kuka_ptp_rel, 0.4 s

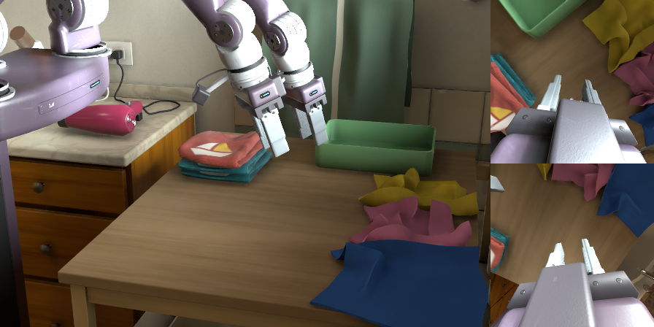R joints -9 34 21 82 20 27 -45, 567 -78 989, 27 20 -94, 60 -80 1, 37. L joints -10 56 -2 84 -28 33 77, 590 155 936, 22 22 -95, 70 -71 0, 43. Torso joints 755. Base. Camera 850 -1221 1383, -26 90 -34, 96 28 -1

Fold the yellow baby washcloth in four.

R: PTP_REL {A1 -7.66, A2 10.36, A3 -1.17, A4 -9.57, A5 4.22, A6 -9.89, A7 7.96}
R: GRIP(32.0)
L: PTP_REL {A1 3.26, A2 8.39, A3 -1.00, A4 -11.35, A5 -9.08, A6 -1.23, A7 -0.10}
L: GRIP(40.0)
